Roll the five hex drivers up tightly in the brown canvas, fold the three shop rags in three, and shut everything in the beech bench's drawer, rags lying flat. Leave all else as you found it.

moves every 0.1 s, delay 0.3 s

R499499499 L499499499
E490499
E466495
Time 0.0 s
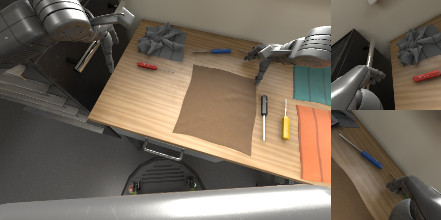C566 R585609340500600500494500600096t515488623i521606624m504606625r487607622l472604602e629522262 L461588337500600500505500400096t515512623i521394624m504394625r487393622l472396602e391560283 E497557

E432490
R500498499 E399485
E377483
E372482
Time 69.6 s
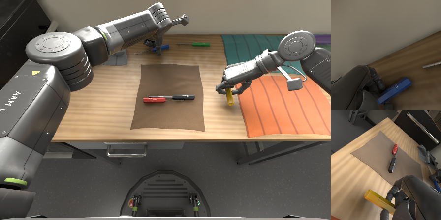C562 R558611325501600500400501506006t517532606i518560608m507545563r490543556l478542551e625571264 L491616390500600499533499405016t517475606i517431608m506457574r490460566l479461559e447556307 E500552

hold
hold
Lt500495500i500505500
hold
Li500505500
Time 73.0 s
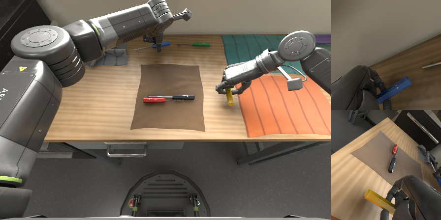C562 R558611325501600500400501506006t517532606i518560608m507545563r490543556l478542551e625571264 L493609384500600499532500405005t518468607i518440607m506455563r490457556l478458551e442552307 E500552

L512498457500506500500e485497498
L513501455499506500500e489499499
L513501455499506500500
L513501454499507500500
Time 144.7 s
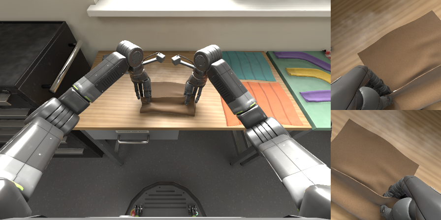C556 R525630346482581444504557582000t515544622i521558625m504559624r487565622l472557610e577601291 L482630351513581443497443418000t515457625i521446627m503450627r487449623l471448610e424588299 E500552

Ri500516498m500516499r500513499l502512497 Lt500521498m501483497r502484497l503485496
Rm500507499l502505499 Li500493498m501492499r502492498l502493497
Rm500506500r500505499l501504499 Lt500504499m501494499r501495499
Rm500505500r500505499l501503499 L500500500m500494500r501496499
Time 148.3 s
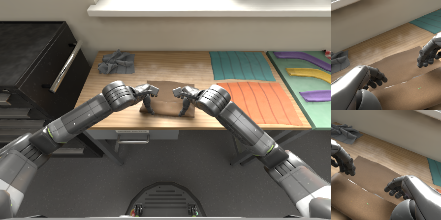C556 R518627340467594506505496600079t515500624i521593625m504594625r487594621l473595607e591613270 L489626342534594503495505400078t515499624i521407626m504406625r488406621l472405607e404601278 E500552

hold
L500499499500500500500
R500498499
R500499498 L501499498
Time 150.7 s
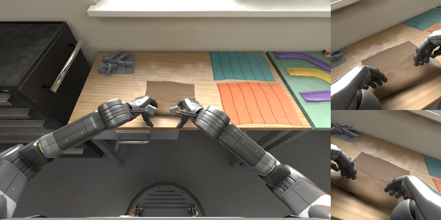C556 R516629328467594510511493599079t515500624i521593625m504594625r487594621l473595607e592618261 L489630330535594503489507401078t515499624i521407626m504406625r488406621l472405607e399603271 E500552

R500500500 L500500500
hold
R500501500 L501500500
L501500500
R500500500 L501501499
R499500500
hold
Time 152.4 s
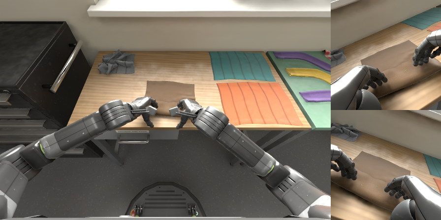C556 R516630328467594510511493599079t515500624i521593625m504594625r487594621l473595607e592618260 L489631330535594503489507401078t515499624i521407626m504406625r488406621l472405607e399604271 E500552

R500501505 L501500505
R500500505 L501500505r499501501
R500500505 L501500505
R501500506 L501500505
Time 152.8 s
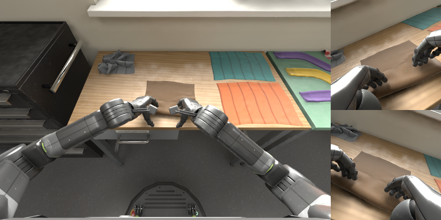C556 R516631330467594510511493599079t515500624i521593625m504594625r487594621l473595607e591618261 L489631332534594503489507401078t515499624i521407626m504406625r488406621l472405607e400604272 E500552

R501500506 L501500505
R501500506 L501500505r500499499
R500500505 L501500505
R500500505 L501500505
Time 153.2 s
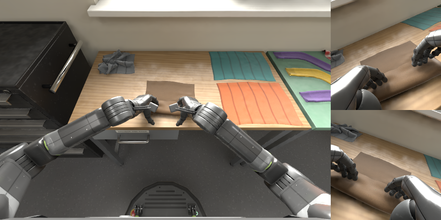C556 R516631332467594510510493599079t515500624i521593625m504594625r487594621l473595607e591618262 L490632334534594503489507401078t515499624i521407626m504406625r487407622l472405607e401604272 E500552

R500500506 L501500505
R501500505 L501501505
R500500504 L501501504
R500501503 L501500503
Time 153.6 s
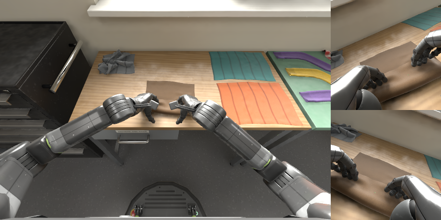C556 R516631335467594510511493599079t515500624i521593625m504594625r487594621l473595607e591617263 L490632336534594502489507401078t515499624i521407626m504406625r487406621l472405607e402604273 E500552

L501500501
hold
R500499500 L500500500
hold
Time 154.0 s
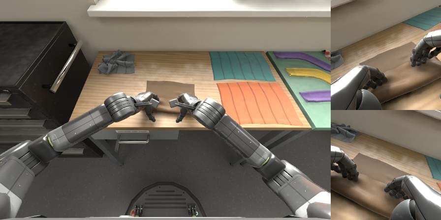C556 R516632337467594510511493599079t515500624i521593625m504594625r487594621l473595607e590617264 L490633338535594503489507401077t515499624i521407626m504406625r487406621l472405607e403604274 E500552

hold
hold
Lm499500500
hold
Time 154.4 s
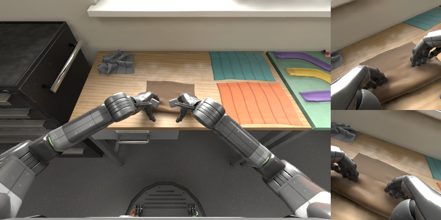C556 R516632337467594510511493599079t515500624i521593625m504594625r487594621l473595607e590617264 L490633338535594503489507401077t515499624i521407626m504407625r487406621l472405607e403604274 E500552

Rt500498500i500502500m500502500r500502500l500502499 Lt500503500i500497500m499498501r501498500l500498499
Rt500494500i500506500m500506500r500506500l499505498 Lt500506500i500494500m500493501r501494500l500495498
R500497499t500495500 L500497499m500492500
R500495499 L500495499
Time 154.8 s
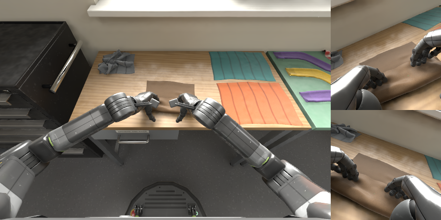C556 R516632337467594510511493599079t515500624i521594625m504594625r487594621l473595607e590617264 L490633338534594503489507401078t515500624i521407626m504407625r487406621l472405607e403604274 E500552

R501493500 L500493500m500499499
R501492500 L501492500
R500492501 L501491501m500502500
R500493502 L501492502
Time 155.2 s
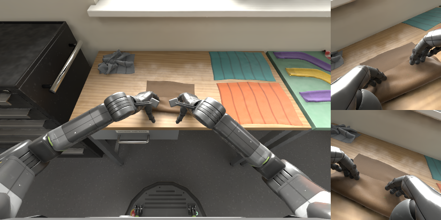C556 R516630337467594510511493599090t515494624i522599625m504599625r487600621l472599605e590617265 L490631338534594503489507401090t515505624i521401626m504399625r488400621l472402605e403604275 E500552

R501494504 L500493505
R501496505 L500495507
R501497507 L500496509
R501498508 L501497510
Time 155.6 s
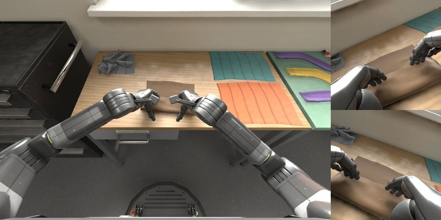C556 R516628338467594510510493599090t515494624i522599625m504599625r487600621l472599605e590616266 L490629339534594503489507401089t515506624i521401626m504401625r488400621l472402605e403603276 E500552

R501498508 L501498510
R501498507 L500498509
R501499506 L500498507
R501499503 L500497505
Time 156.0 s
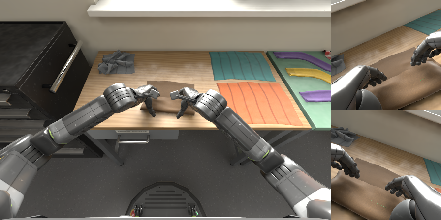C556 R517627341467594510510493599090t515494624i522599625m504599625r487600621l472599605e589615268 L491628343535594502489506401089t515506624i521401626m504401625r488400621l472402605e404602278 E500552

R500499502 L500498503
hold
hold
hold
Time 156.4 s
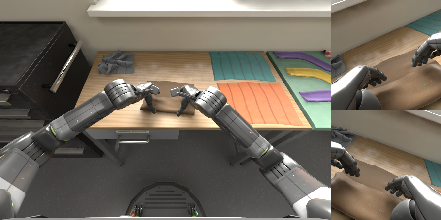C556 R517627343467594510510493599090t515494624i522599625m504599625r487600621l472599605e589615269 L490627346534594502489506401089t515506624i521401626m504401625r488400621l472402605e405601279 E500552

Rt500502500i499499500r500496500l501497501 Lt500498500i500502500r500504500l500502501
R501500499t500509501i499495501m500498500 L501500499t500491501i500504500m500502500
R501501499t500503500i500497500r500498500l500499500 L500502499t500497500i500501500
R501503499500501500500t500506501i500497501r500499500l500500501 L500504499t500494501i500502500m500502500
R500504499t501514501i500492501m500495500 L499504499501501500500t501486501i500508501m500505500
R500504499t500498500i500499500m500498500 L499504499t500502500i500501500m500502500
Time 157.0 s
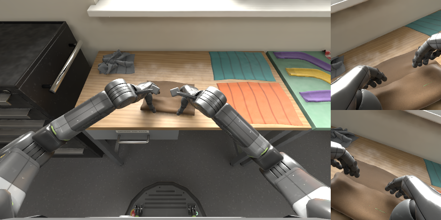C556 R517627343467594510510493599083t515499625i521596626m504598625r487596621l473596606e589615269 L491627346535594503489507401082t515500625i521404626m504402625r488404621l472403606e405601280 E500552

R500504499500501500500i500502499 L499505499
R500504499 L500505499500501500500
R500504499t500497499 L500505500
R501504499 L499505500
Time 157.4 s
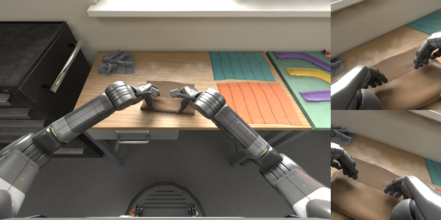C556 R517629344467594510511493599075t515504625i521592626m504595625r487596621l473595607e588616268 L490630346535594503489507401074t515496625i521407626m504405625r488404621l472403606e405602279 E500552

R501504499500501500500 L499504499
R500504499 L500503499
R500503500 L500502500
R500503500 L500502500
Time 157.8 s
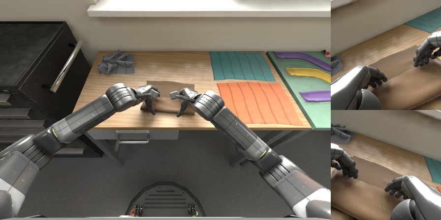C556 R517632343467594511512493599082t515499624i521595625m504595625r487596621l473595607e588616267 L490632346535594502488507401081t515501625i521405626m504405625r488404621l472403606e405602278 E500552

R500502500 L500502500
R500502500 L500502500
R500502500 L500501500
hold
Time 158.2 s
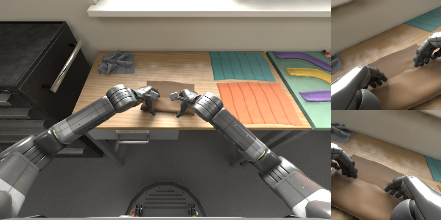C556 R517633344467594511513493599082t515499624i521595625m504596625r487596621l473595607e588617266 L490634347535594503488507401081t515501625i521405626m504405625r488404621l472403606e405603277 E500552

R500500499 L500500499
R500500499
hold
Lm501500500
